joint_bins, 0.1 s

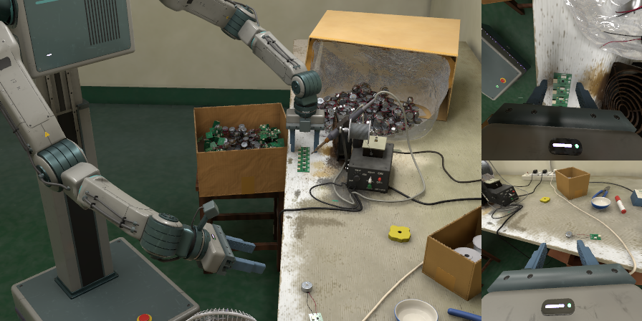R joints 33 -10 58 50 -66 -75, 739 33 847, 35 81 -47, 92 -40 0, 60. L joints -19 58 99 55 -76 142, 360 561 763, -1 1 -100, 71 70 0, 57. Torso joints 789. Camera 1513 -623 1654, -68 55 -49, 64 77 -2

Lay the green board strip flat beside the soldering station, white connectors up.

128 128 128 128 128 128 139 128 129 128 128 128 128 132 128
